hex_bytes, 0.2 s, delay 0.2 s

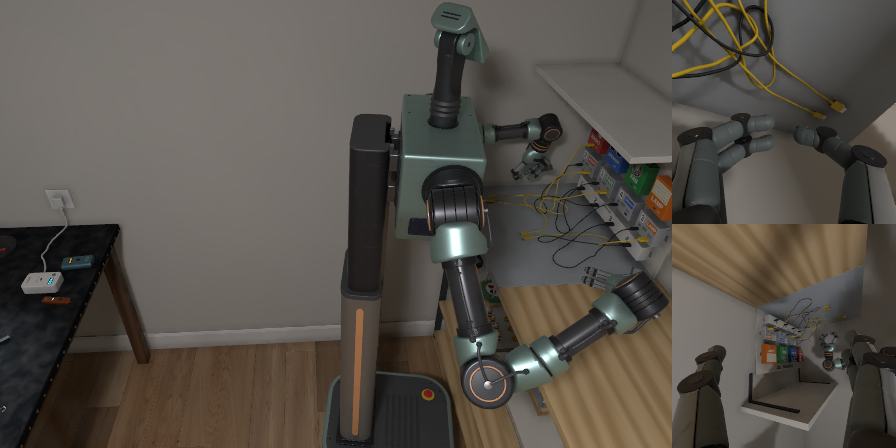R 641 811 845, 38 58 73, -89 0 46, 126, tips 0 -75 146, 12 74 147, -12 74 147. L 674 994 1593, -9 97 24, -93 0 -36, 18, tips 0 18 129, 12 -17 131, -12 -17 130. Base. Camera 1096, 0 60 80, 100 0 0

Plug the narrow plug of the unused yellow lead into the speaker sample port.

80080080080080080000080080080080080080080080080074D8908B6757886441DB4800800800800800800800800800800800800
